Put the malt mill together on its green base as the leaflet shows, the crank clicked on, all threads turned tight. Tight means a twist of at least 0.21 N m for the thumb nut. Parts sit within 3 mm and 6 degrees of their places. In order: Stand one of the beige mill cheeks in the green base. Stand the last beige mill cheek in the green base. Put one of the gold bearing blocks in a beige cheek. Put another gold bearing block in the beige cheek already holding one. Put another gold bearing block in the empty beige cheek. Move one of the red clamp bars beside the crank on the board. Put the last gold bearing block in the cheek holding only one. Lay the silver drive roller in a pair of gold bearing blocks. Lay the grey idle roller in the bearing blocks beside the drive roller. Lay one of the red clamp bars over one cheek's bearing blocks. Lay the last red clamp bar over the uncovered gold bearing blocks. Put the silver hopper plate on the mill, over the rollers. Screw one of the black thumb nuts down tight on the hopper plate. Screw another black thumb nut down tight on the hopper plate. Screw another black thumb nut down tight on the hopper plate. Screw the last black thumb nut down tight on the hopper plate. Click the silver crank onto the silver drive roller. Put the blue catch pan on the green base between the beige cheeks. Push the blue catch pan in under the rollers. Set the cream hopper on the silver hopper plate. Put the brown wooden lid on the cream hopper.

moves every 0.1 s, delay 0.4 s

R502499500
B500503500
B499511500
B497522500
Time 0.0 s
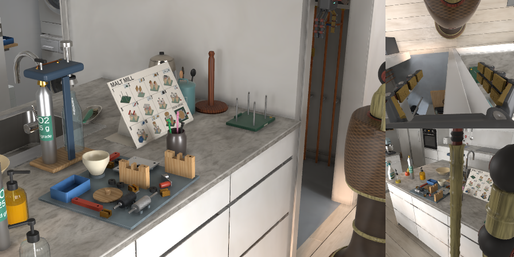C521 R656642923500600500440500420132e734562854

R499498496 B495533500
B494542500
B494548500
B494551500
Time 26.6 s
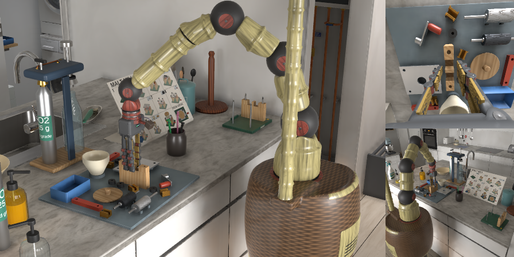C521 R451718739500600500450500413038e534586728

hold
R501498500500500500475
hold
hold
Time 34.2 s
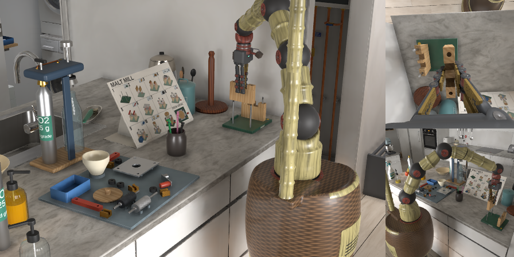C521 R560694887500600500444500417021e581589790

R500502499
R500502498
hold
R500498498
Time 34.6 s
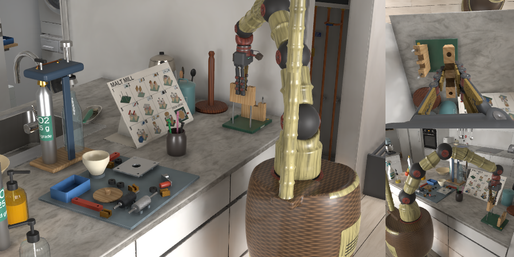C521 R560696887500600500444500417021e581590791

hold
hold
hold
hold
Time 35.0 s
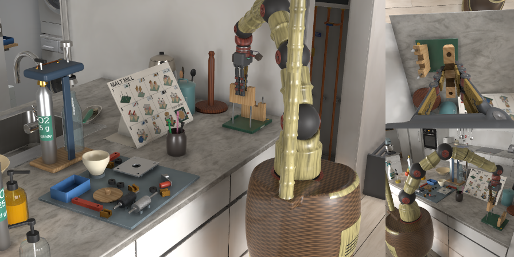C521 R560696887501600500444500417021e581590791

hold
hold
R500497498
R500496498
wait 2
R500499499
R500501499
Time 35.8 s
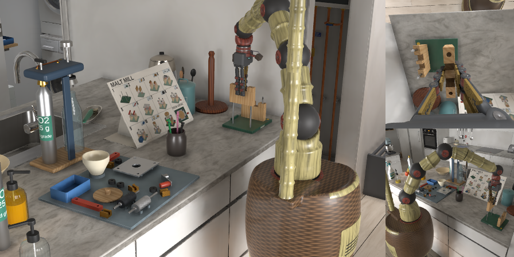C521 R559696887500600500444500417021e581590791

R500503499
R500503498
R500498499
hold
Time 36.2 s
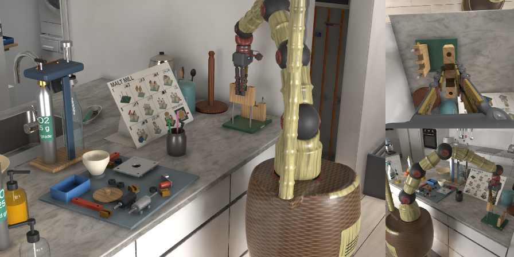C521 R559696887500600500444500417021e581590791

hold
hold
hold
hold
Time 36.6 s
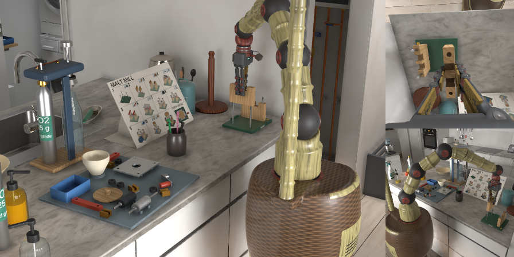C521 R559696887500600500444500417021e581590791

hold
hold
R500499498
R499499498
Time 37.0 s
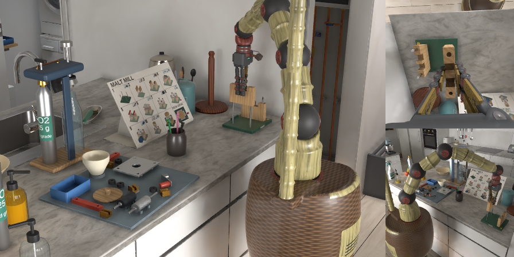C521 R559696887500600500444500417021e581590791

hold
R499499497500500500490
R500499497
R501500497
R502500498
hold
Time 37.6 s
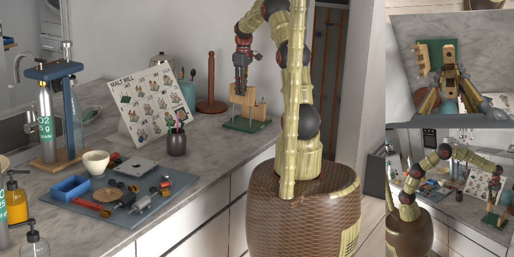C521 R559696887500600500444500417021e581590791

R502497500
R501496500
R500497500
R499498500
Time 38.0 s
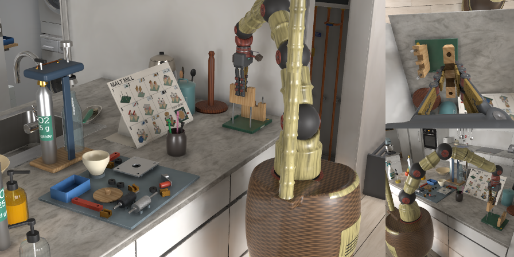C521 R560697887500600500444500417021e581590791

R498498499
R499499498
R500500498
R500500498
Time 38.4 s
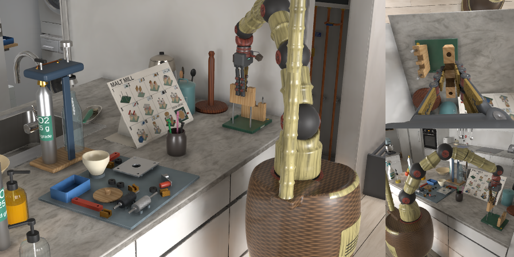C521 R560697887500600499443499418021e581590791

R500499498
hold
hold
hold
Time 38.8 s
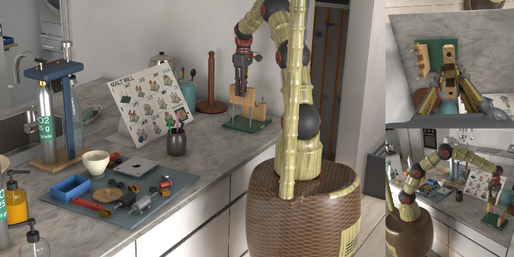C521 R559698887500600500444500417021e581590791

hold
hold
R501497498
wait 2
R501499498
R501508498
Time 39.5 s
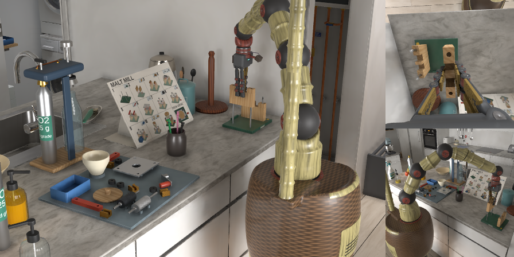C521 R559698887500600500444500417021e581590791

R500519498
R500528499
R500531499
R500529498
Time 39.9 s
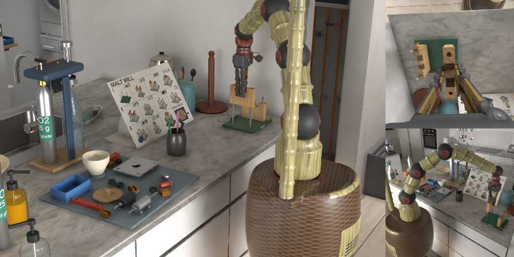C521 R560698887500600500444500417021e581590791

R500523498
R501515498
R501511498
R500509498
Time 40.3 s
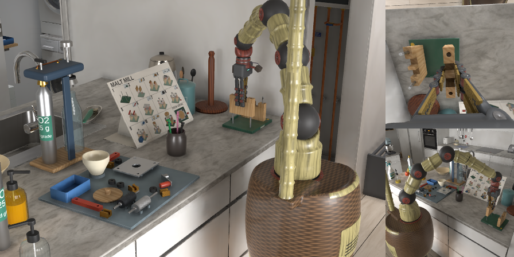C521 R560711887500600499444500417021e580594795

R500509498
R500508498
R500507498
R500503498
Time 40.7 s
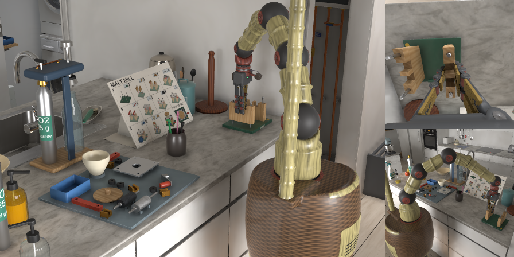C521 R560718887500600500444500417021e580598797

hold
hold
R501499499500500500511
hold
